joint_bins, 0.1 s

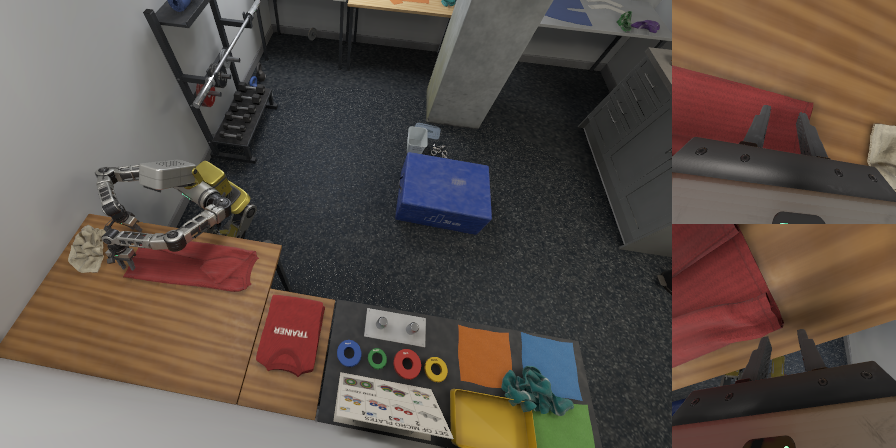R joints 105 38 -86 107 -74 100 -126, 401 -128 909, 0 0 -100, 29 -96 0, 37. L joints 107 7 -96 67 -95 92 -91, 566 34 915, 34 17 -92, 49 -87 2, 37. Torso joints 246. Base. Camera 408 1193 2361, -41 -26 -87, -57 82 2

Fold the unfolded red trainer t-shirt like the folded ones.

125 123 128 124 125 127 117 87 125 120 126 117 124 124 123 86 128 128 128 128
